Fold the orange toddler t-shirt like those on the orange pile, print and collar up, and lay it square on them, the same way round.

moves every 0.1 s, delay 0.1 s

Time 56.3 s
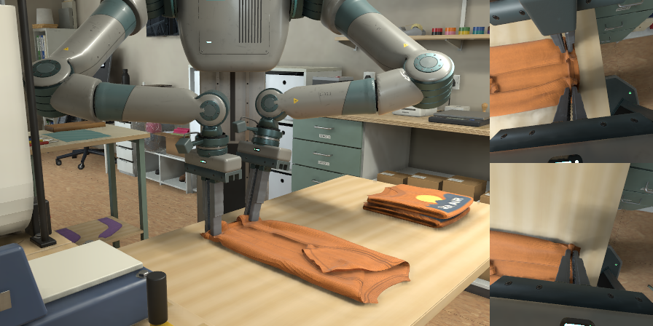C513 R483596491500600500429500570006e400519501 L504595510482596481429500570005e598514511

R506472494496500497500 L506472495497500496500
R507470493496500497500 L508471494497500496500
R509470492497500497500 L510471492497500496500
R511470489497500497500 L511471490496500496500e503477489
R513471487497500496500 L513471488496500496500
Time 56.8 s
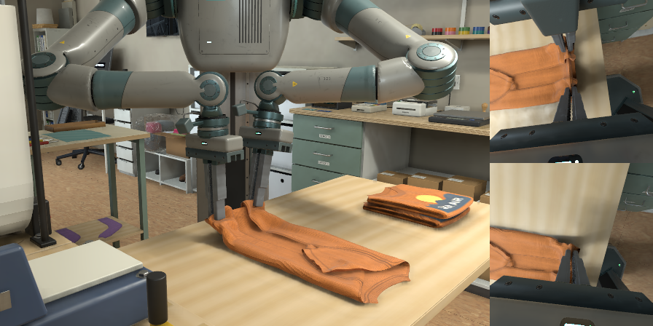C513 R486585488504600495429506570006e399514499 L506584508486597478429506570005e598509507

R515471486496500496500 L515471486496500496500
R516472484496500496500 L517471485496500496500
R519472482496500496500 L519473483496500496500
R520474480496500496500 L521474481496500496500
R522475478 L522476479
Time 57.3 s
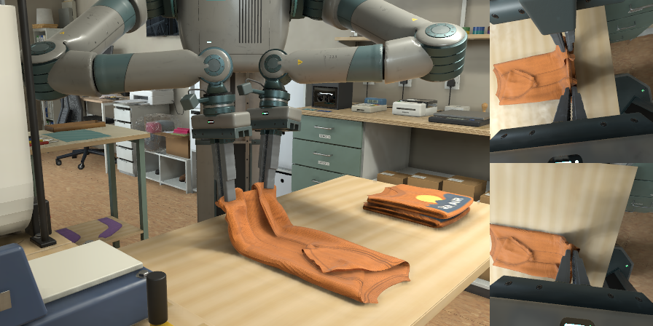C513 R492573482509599491429513570006e401509495 L513573501491596472429514569005e601499504

R524477477498500498500 L523477478498500498500
R525479475 L525480477
R527482474 L527482476
R528485473 L528485474e528474512
R529488473 L529488473
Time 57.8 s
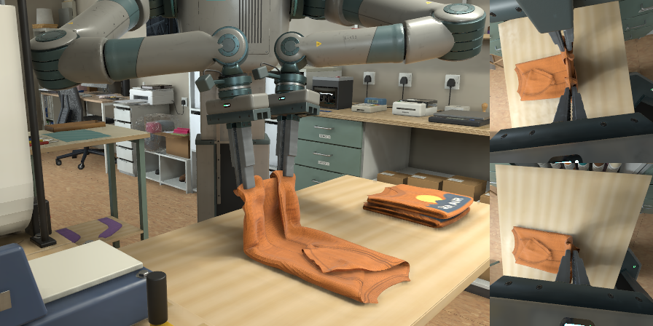C513 R502565472512599488430517569006e410504490 L522564492494595470430517569005e610489506

R529492472 L529492472
R529495472 L529495472
R529498472498500499500 L529498473500500499500
R529501472 L529501473
R528505472 L528505473499500499500
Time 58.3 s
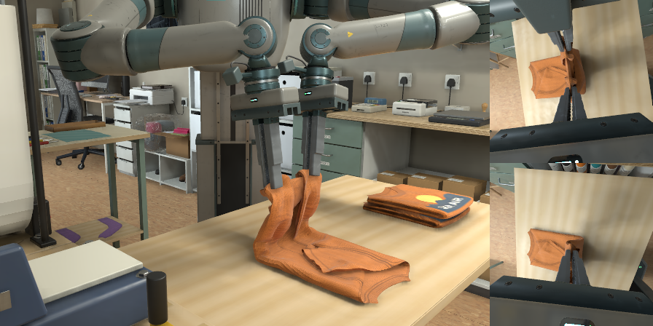C513 R513561461512599489430516569006e424500486 L533561481494595470430517569005e621481512

R528507473498500499500 L527508474498500499500
R526511474 L526511475498500498500
R525513475498500498500 L525514476
R523516477498500498500 L524516478
R522518479498500498500 L522518479498500499500
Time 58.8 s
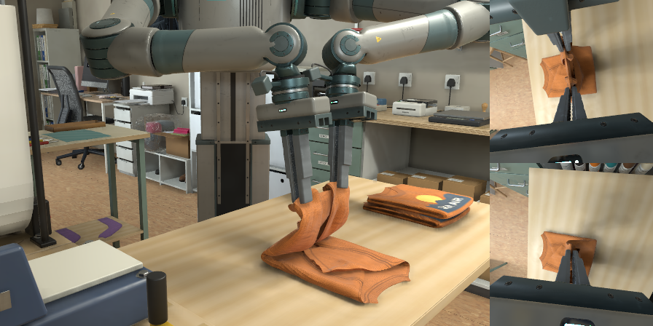C513 R526565448513598487430518569006e437499486 L546565469495595469430519569005e627480517

R520520481498500498500 L520520481e502506504
R518521482 L518522483498500498500
R516523484498500499500 L516523485
R514523486498500499500 L514524486
R512524488498500499500 L513524488499500499500
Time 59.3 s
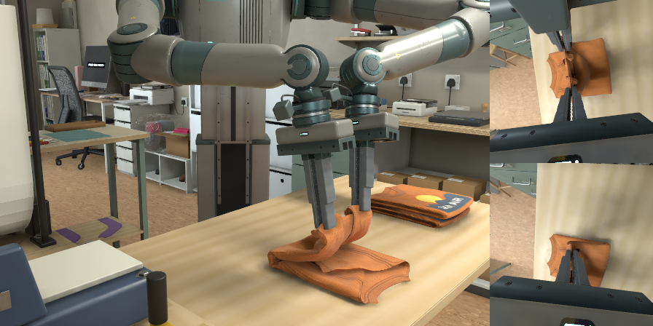C513 R535574439515598486430520569006e449501488 L555574460497595468430521569005e628483520

R511524489498500498500 L511524490498500499500
R509523491 L509523492
R507523492498500499500 L507522493
R506522495498500499500 L506522495499499499500
R504521496 L504520496
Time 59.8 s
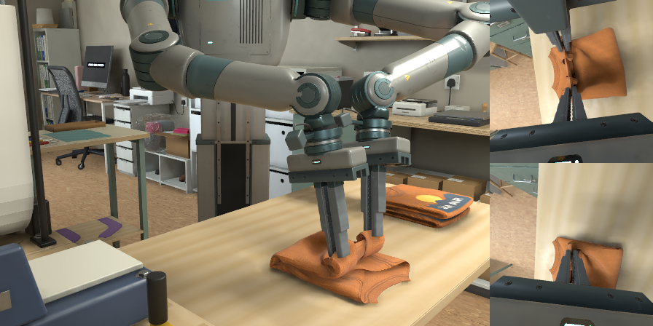C513 R540584434516597484430522568006e458505491 L560584455498594466431523568005e627488520

R502513498 L503514498
R500506499 L501507500499500499500
hold
hold
hold
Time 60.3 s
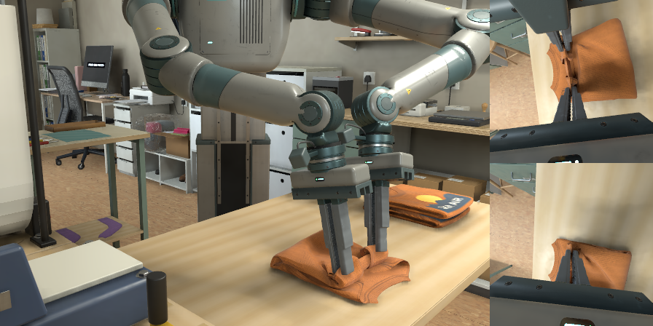C513 R541590433517597483431524568006e462507493 L561590454499594465430524568005e626491521

L499499501
hold
hold
L498499501
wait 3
R497499503
R495499505 L498498502
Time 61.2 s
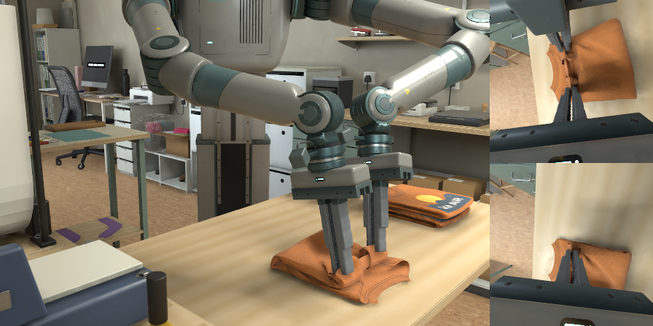C513 R541590433517597483431524568006e462507493 L561590454499594465430524568005e626491520

R493499507 L497498504e498497497
R491498508 L496498505
R490498509 L496498505
R490498509 L496499505
R490498509 L496499505
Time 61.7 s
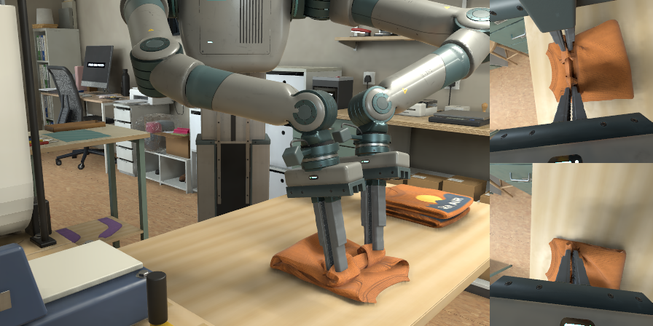C513 R539590436517597483431524568006e457508492 L560590455499594465430525568005e626491520

R491498509 L496499505
R492498508 L496498505
R492499507 L496498504
hold
L499499502
